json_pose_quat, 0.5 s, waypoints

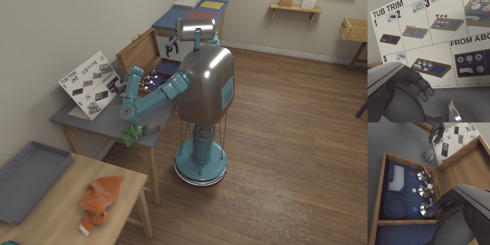R 418 -227 1013, -7 -12 -99, 48 86 -14, 40, tips 15 9 125, 15 84 125, 7 44 74. L 513 249 928, 24 -24 -94, -73 -69 -1, 40, tips 15 -19 124, 21 -74 125, 4 -74 126. Base. Camera -455 1108 1824, 36 -62 -69, -86 -51 1
{"right": {"position": [0.418, -0.227, 1.013], "rotation": [0.018, -0.251, -0.965, 0.068], "gripper": 0.040, "thumb": [0.015, 0.009, 0.125], "index": [0.015, 0.084, 0.125], "middle": [0.007, 0.044, 0.074]}, "left": {"position": [0.513, 0.249, 0.928], "rotation": [0.064, 0.904, -0.391, 0.158], "gripper": 0.040, "thumb": [0.015, -0.019, 0.124], "index": [0.021, -0.074, 0.125], "middle": [0.004, -0.074, 0.126]}, "base": [0.000, 0.000, 0.000]}

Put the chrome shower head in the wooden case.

{"right": {"position": [0.418, -0.227, 1.014], "rotation": [0.015, -0.251, -0.965, 0.069]}, "left": {"position": [0.508, 0.247, 0.915], "rotation": [0.065, 0.906, -0.388, 0.157], "thumb": [0.015, -0.020, 0.124], "index": [0.021, -0.074, 0.126], "middle": [0.004, -0.074, 0.125]}, "base": [-0.001, 0.000, 0.000]}
